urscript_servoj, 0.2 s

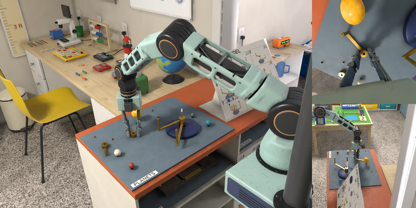R joints -25 58 -22 72 24 54 37, 629 134 34, 0 1 -100, -63 -78 0, 27. Torso joints 320. Camera -286 645 747, 71 -50 -49, -60 -79 -7
servoj([-0.4359, 1.0197, -0.3819, 1.2599, 0.4127, 0.9383, 0.6540])
rq_move(205)
set_torso([0.320])

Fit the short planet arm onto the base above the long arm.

servoj([-0.4391, 0.9973, -0.3866, 1.2659, 0.4065, 0.9542, 0.6566])
rq_move(226)
